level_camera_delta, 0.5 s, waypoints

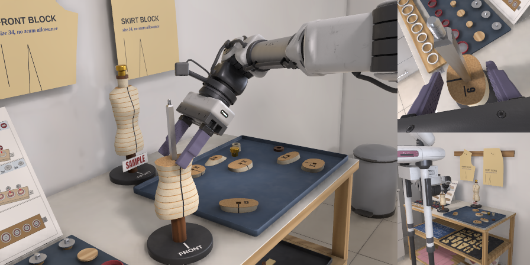R -58 260 698, -61 71 -35, -49 1 87, 63. Base. Camera 1213, -2 30 95, 100 5 0

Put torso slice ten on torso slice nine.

R514490510500501500505 B500500500
